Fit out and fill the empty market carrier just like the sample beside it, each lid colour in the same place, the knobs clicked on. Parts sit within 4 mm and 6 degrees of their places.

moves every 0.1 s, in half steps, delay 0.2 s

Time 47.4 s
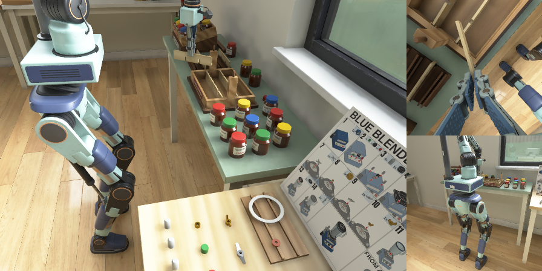C537 R496615544500600501476501403004e429491537

R585512467500448498500
R576524474502458498500
R549528485502472498500
R521526494500484498500
R504514500500492498500
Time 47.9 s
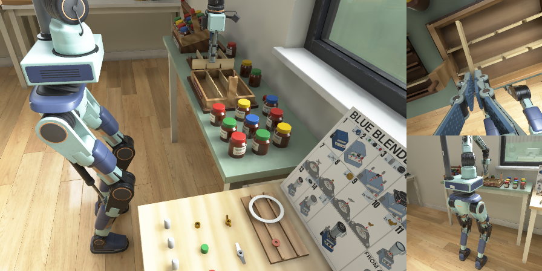C537 R518620535499600501524501403004e446500532

hold
R500500500
hold
R500502500
R500512498e499508510
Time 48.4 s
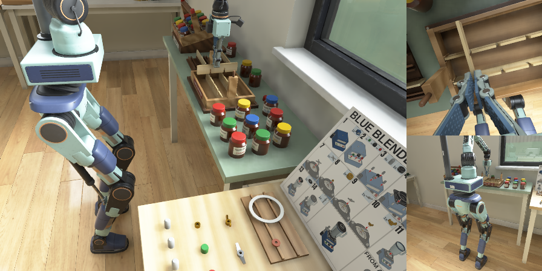C537 R519622535500600501528501404004e447500532

R500522498498500498500e501512514
R500526500
R500522502
R500524500
R500524500
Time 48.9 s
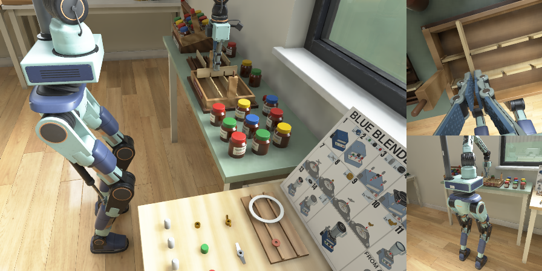C537 R519627535500600500528500404004e448503534

R500528500
R500532500
R500530500
R500522500
R500512500
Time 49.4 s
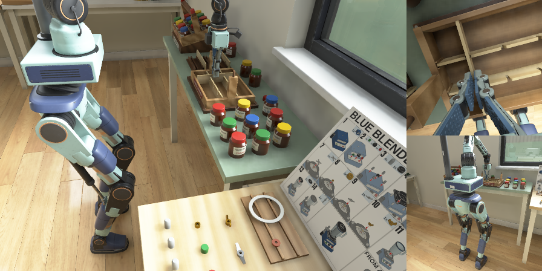C537 R519635535500600500528500404004e452507535

R500506500
hold
hold
R500500500500500500500
hold
hold
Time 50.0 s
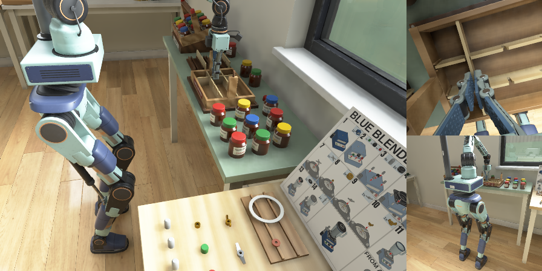C537 R519635535499600500528500404004e453508535

hold
R500500500500500500519
hold
hold
hold
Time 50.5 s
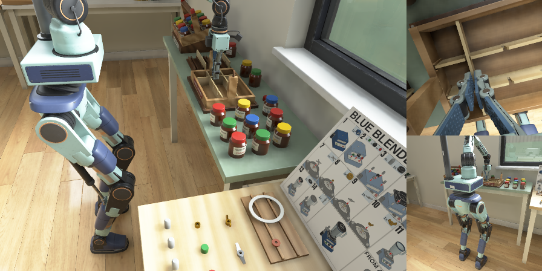C537 R519636535499600500528500404011e452508535

R500496500500500498500
R500482500500500496500
R498460500500496498500
R492430501500486500500
R480408504500476500500
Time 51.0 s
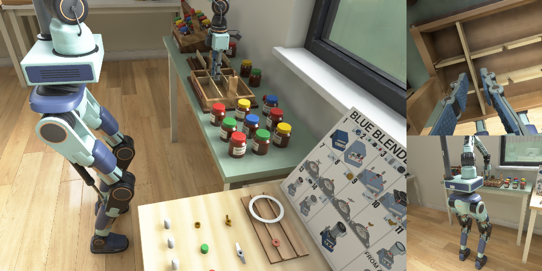C537 R519631535501600500529499404025e450505534

R459398512500462500500
R442402524500450500500
R434418543498442502500
R438434563498440502500e439460490
R458456585498438502500
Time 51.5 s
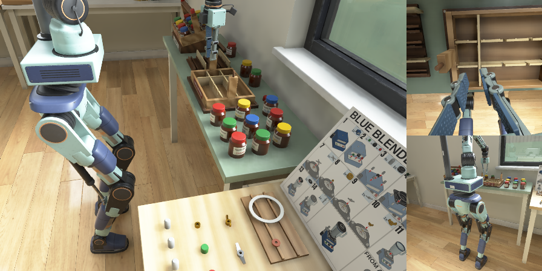C537 R507606540502600500562499422025e434488527

R482474596498440502500
R499490605498438502500
R505504606500438500500
R507520608502440500500
R506540602502440500500
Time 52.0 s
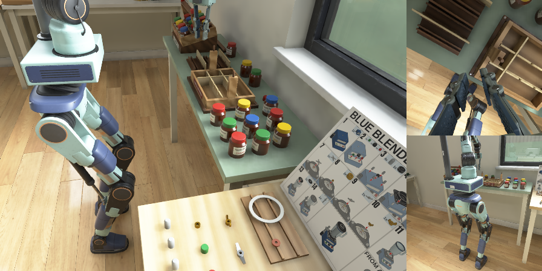C537 R502600566501600499595499468025e431489532

R505568588500442500500e533556549
R503586568500448500500e531558545
R500590544502458500500e529552531
R500578520504470500500e524538518
R501554506502482498500e515522509
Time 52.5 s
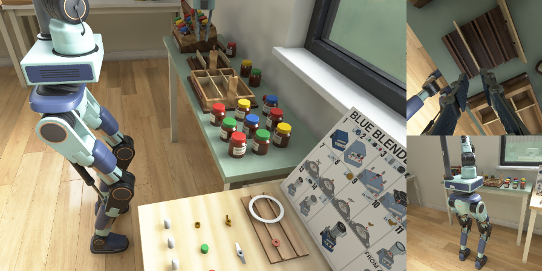C537 R502616586500600499599500515025e440504544

R502532502502492498500e508510503
hold
R500504498
R500500500500500500500
hold
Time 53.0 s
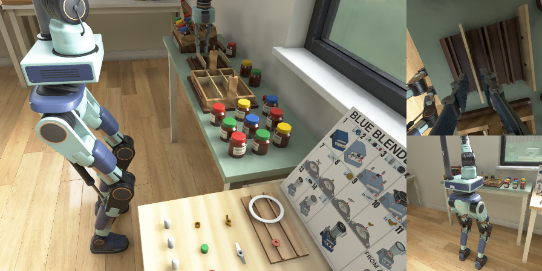C537 R503626588501600500596499527025e442507545

hold
R498516500
R498532500
R500546500
R500548500
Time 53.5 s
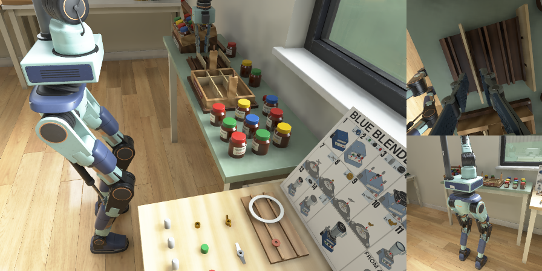C537 R502630588500600500596500527025e443509546

R500540500
R500528500
R500514500
R500504500
R500500500
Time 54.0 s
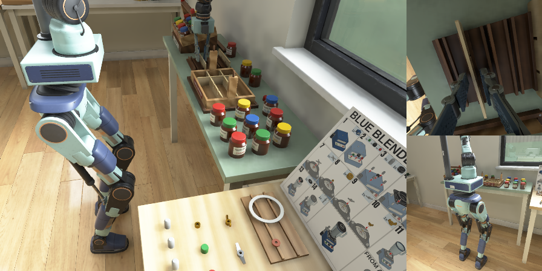C537 R502639588500600500596500527025e446514548

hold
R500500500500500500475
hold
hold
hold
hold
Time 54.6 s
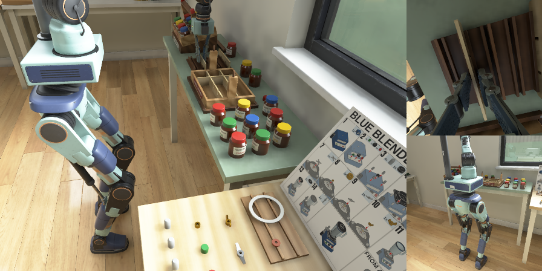C537 R502639588500600500596500527005e446514548

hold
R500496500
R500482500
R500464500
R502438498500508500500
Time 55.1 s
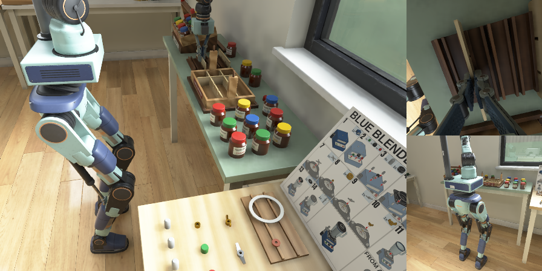C537 R502636588500600500596500527004e445513547

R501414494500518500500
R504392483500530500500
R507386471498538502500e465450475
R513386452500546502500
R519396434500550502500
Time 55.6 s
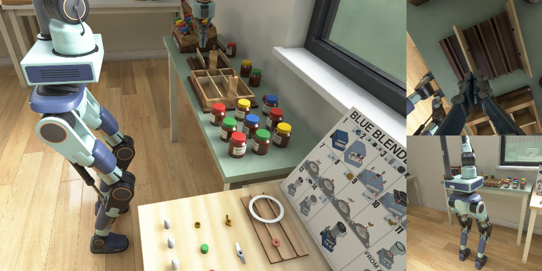C537 R504613585501600500600499507000e439501541

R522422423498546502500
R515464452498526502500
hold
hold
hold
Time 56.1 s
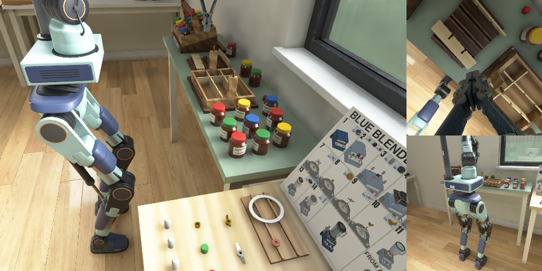C537 R507597572500600501597500477000e435493534

hold
R495510509500496500540
R490524519500492500540
R481546534500482500540
R475564547500470500540
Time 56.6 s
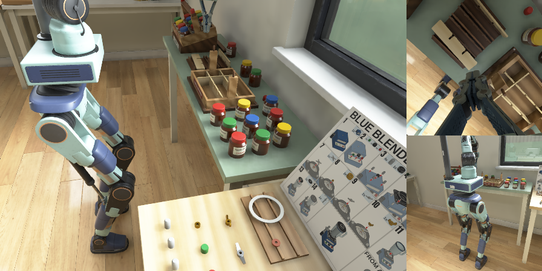C537 R506600574500600500598500480004e435494535

R471578553500462500539
R473582551500458500500
R476578541500464500500
R485564528502474498500
R493544513502484500500
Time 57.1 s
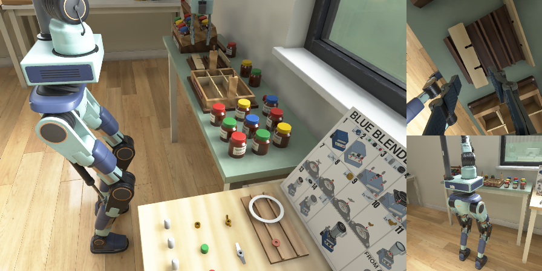C537 R499621587500600499599500515054e439503543

R496528504502492500500
R500514502
hold
R500500500500500500500
hold
